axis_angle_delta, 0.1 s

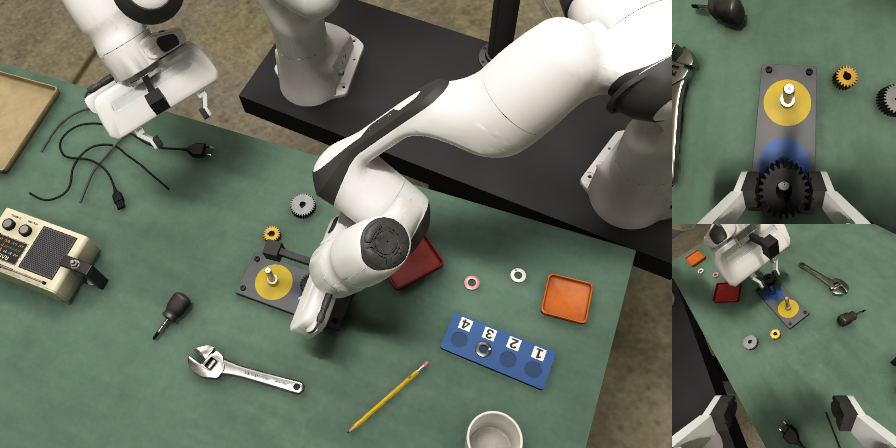R 442 -338 234, 27 59 -77, 84 -53 -11, 80. L 545 -57 78, 8 -50 -86, -99 -16 0, 39. Camera 856 296 1158, -35 -30 -89, -47 88 -11

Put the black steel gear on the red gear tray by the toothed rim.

right position: 0.0 0.0 0.0
left position: 0.0 0.1 1.8; rotation: 0.17 -0.98 -0.12 0.1; gripper: 2.9
